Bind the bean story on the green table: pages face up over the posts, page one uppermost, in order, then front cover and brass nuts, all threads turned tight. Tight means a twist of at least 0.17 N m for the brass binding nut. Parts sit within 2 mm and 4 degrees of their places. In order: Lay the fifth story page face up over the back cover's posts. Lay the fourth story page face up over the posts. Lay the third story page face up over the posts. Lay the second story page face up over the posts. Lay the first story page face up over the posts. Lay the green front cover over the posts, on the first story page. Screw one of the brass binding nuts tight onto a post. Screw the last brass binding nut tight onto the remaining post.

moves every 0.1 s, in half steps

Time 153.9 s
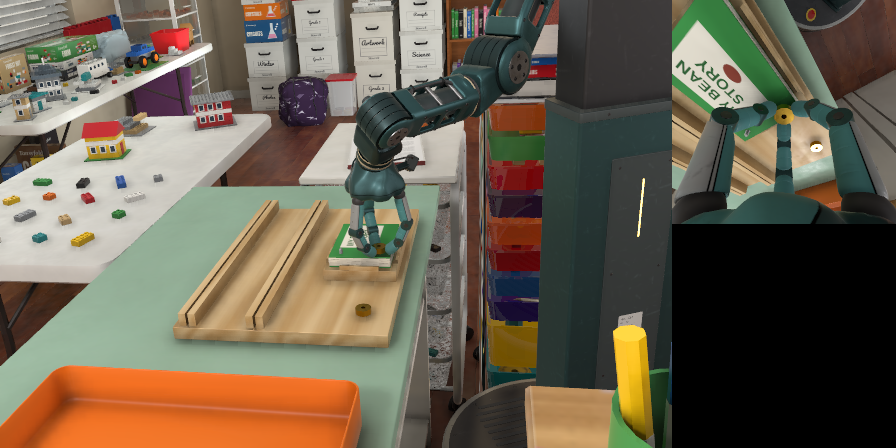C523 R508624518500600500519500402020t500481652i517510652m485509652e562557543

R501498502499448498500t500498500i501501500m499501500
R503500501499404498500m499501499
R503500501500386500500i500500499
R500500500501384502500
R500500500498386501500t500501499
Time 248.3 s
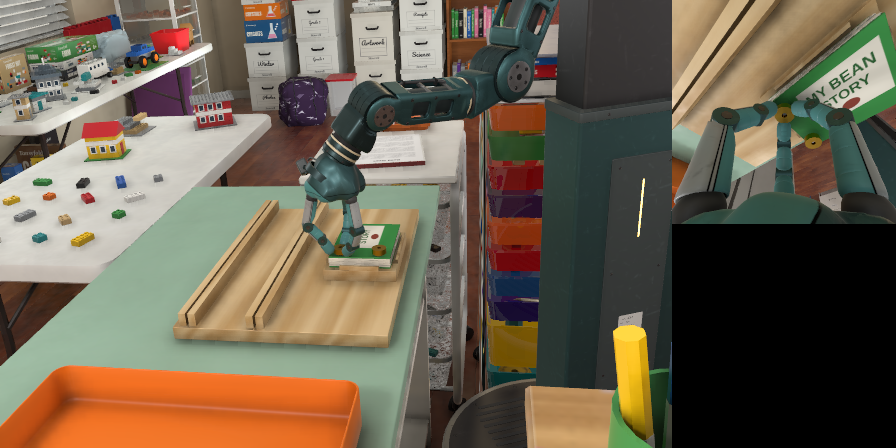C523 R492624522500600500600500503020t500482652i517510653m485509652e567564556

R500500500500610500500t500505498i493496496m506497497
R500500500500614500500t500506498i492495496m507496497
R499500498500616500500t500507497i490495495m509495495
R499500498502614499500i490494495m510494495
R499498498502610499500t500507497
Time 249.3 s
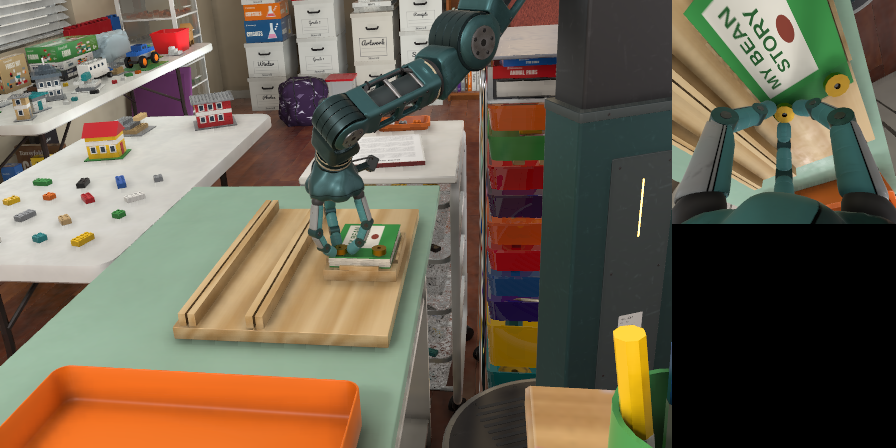C523 R492624522500600500532500405023t500480652i518510653m484509652e550548541

R502500499500394500500
R501500502500388500500
R501500502500386500500m499501500
R501500502500388500500
R499500503498392501500t500499500m499501500
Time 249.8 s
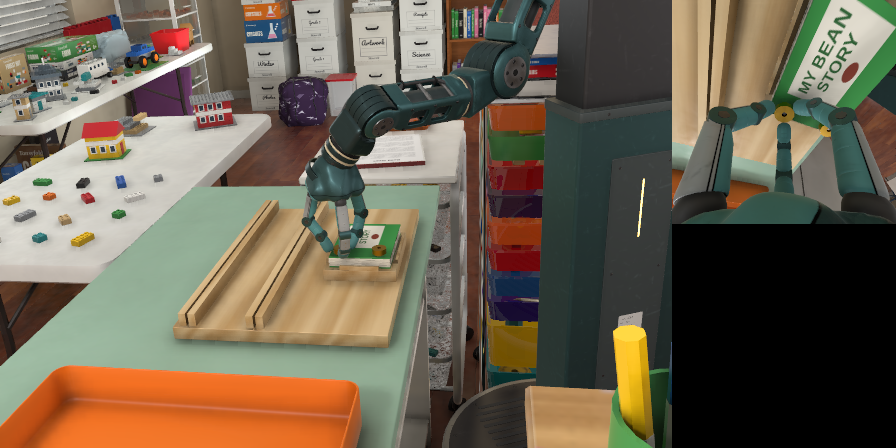C523 R492624521501600501597500476026t500479652i519511653m482511652e564562552

R499500503498402501500
R498500501499430503500
R498500501501460502500
hold
R501500502499496498500
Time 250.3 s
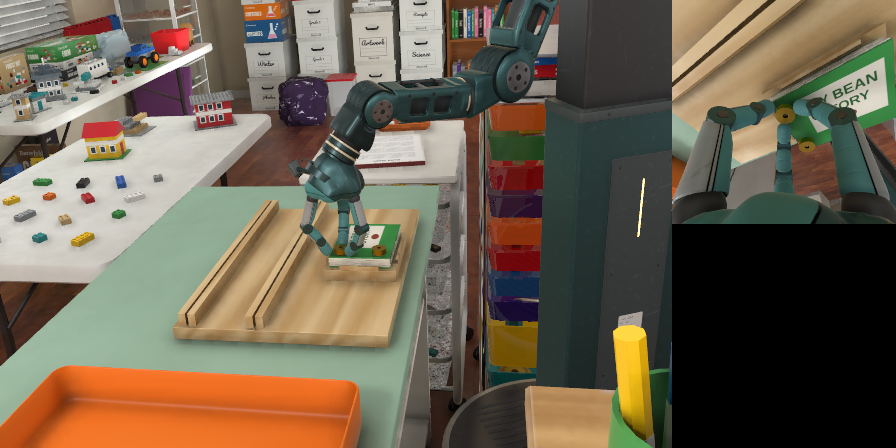C523 R492624522499600500595501530027t500478652i519511653m481511652e567565558

hold
hold
hold
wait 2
R502502499
hold
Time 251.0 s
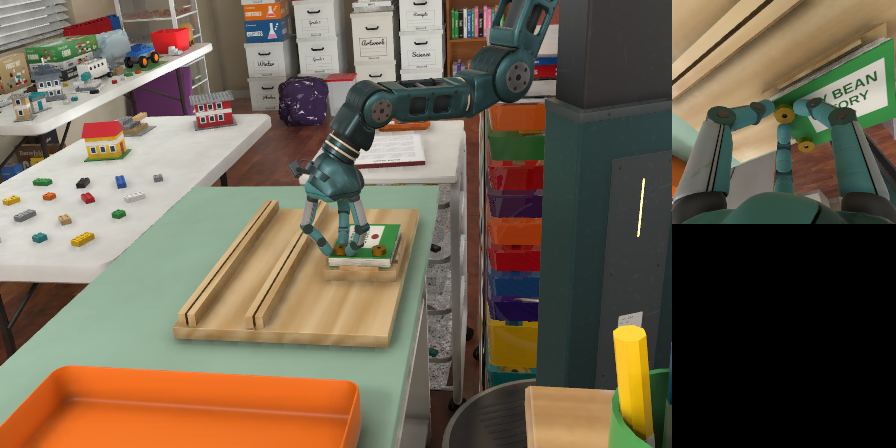C523 R492624522500600500595500530027t500478652i519511653m481511652e567565558

R501500502
hold
hold
R500502500
Ri499499499
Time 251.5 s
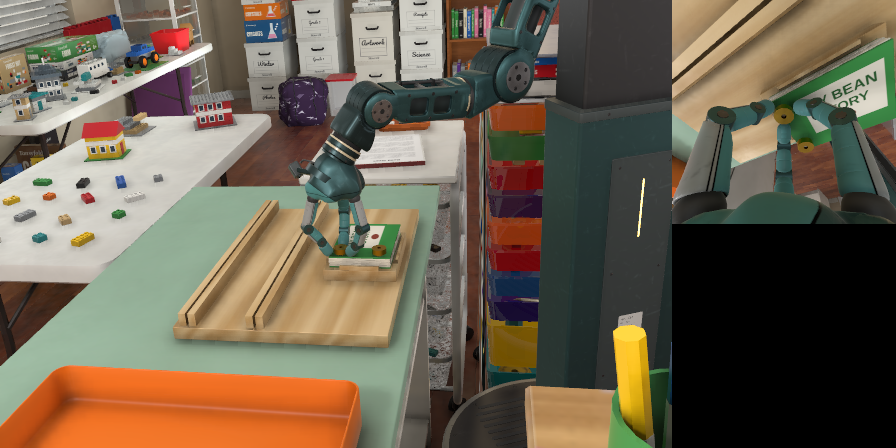C523 R492624522500600500595500530027t500478652i519511653m481511652e567565558

R500502500t500505500i495497499m504498500
Ri495497500
hold
Rt500501500i499499500m501499500
Rt500509495i488493493m512493493
Rt500517491i478488486m522487486
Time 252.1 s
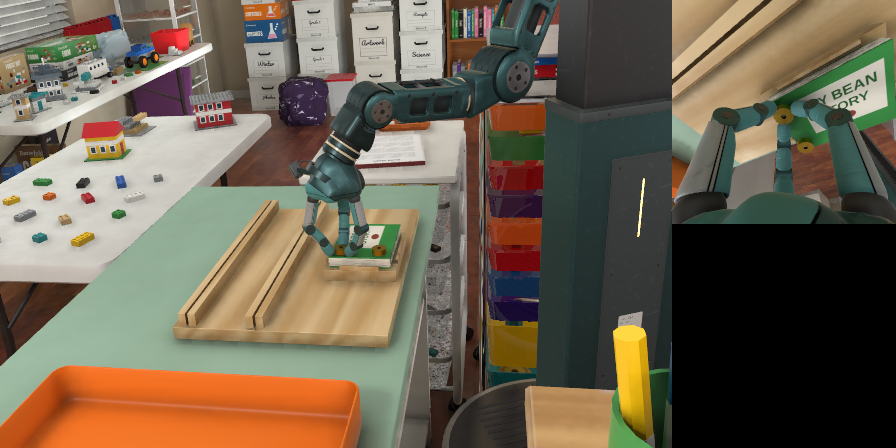C523 R492624522500600500595500530020t500481652i516509653m483510652e567565558

Rt500522487i473484480m527484481
Rt500521489i474485482
R500500500500514500500t500520489m525485483
R500500500500536500500
R500500500500552500500
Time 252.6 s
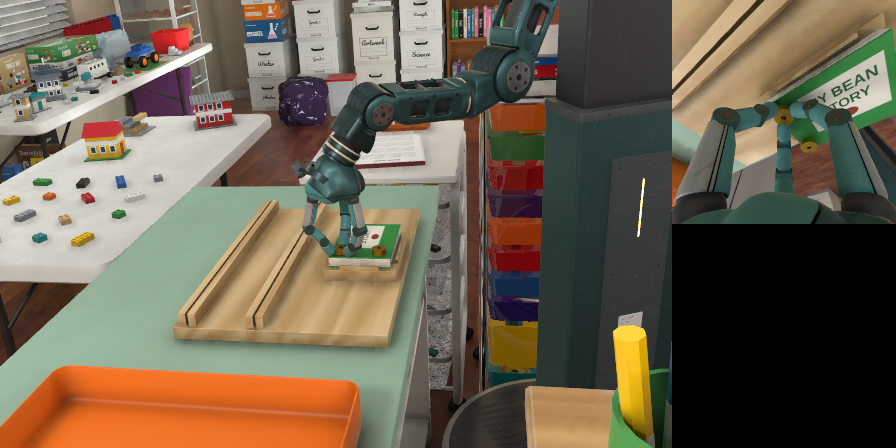C523 R492625522500600500598500519018t500483651i515508652m485509651e567564557

R500500500500558500500
R500500500500558500500
R499500498500558500500
R499500498500558500500
R499500498500558500500
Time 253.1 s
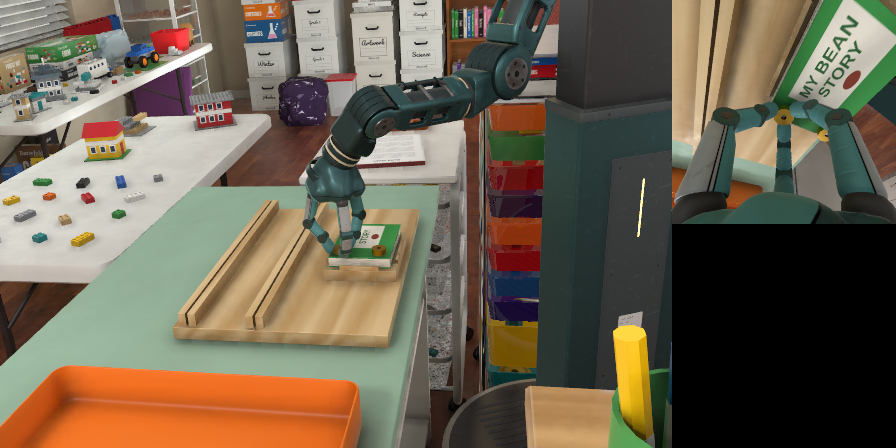C523 R492625522500600500595500467018t500483651i515508652m485509651e564562552

R499500498502558499500
R499500498502558499500
R499498498500558500500
R500498500500558500500
R499500498500560500500
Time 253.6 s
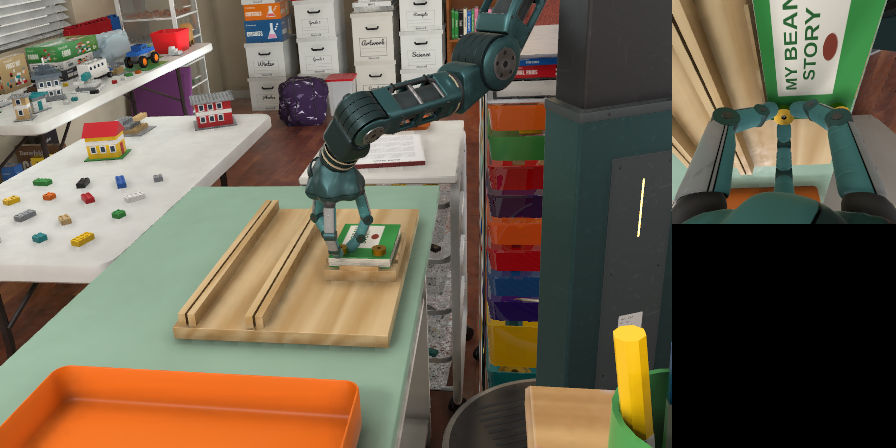C523 R492625522500600500566500425018t500483651i515508652m485509651e557556546

R499500498500560500500
R499498498500558500500
R499500498500558500500
R499500498500544500500
R499498498500522500500
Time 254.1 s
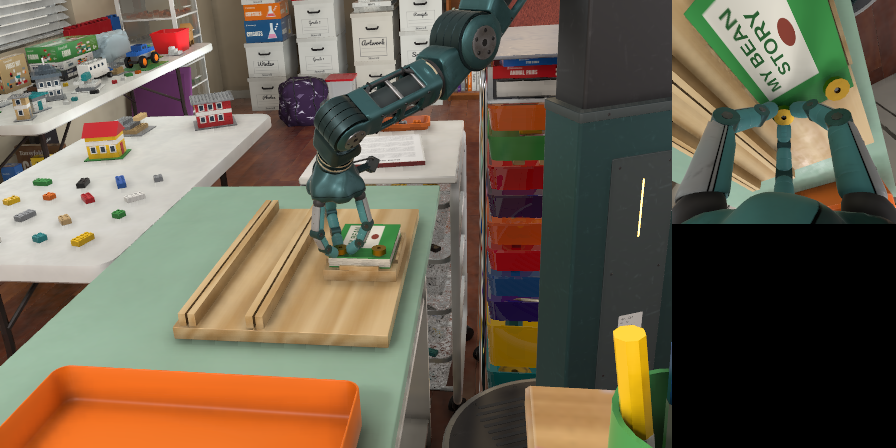C523 R492625522500600501523501403018t500483651i515508652m484509652e548546540

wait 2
Rt500514493i481489489m519489489
R497500499t500504498i494497497m506497497
Rt500499500i501500500m499500500
Rt500499500i501501500
Rt500498500i501501500m499501500
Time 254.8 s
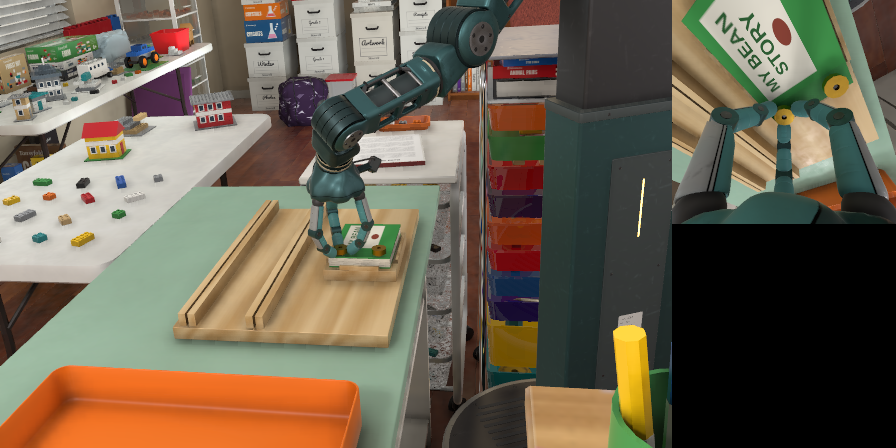C523 R492624522500600501521501402022t500481652i516509652m482510652e547545539

hold
Rt500499500
hold
Ri500500499
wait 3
R500492500t500498500i501501500m498501500
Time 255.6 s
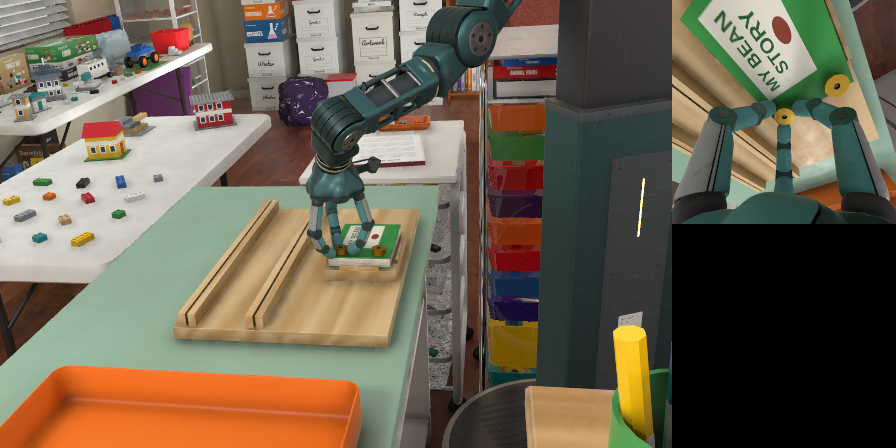C523 R492625522500600500521500402025t500480652i518510651m482511652e547545539

R502484499
R503474501
R501468502t500498500i503502500m498501500
R500456500t500492500i508505500m493504500
R500444500t500486501i513507501m488507501
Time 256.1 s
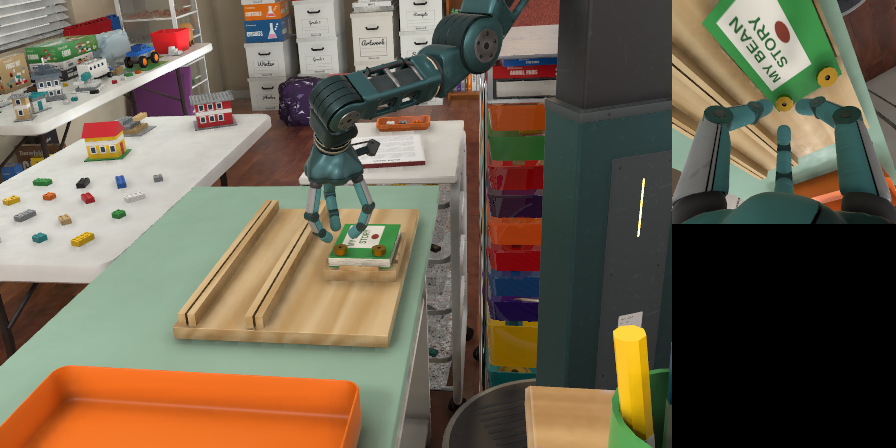C523 R492615522500600500520500402036t500473652i523513652m477513652e549548541

R504432502500496500500t500486501i512507501m488507501
R508426505500490500500m492505500
R516442506499482498500t500496500
R520464509499476498500
R522478512500472500500
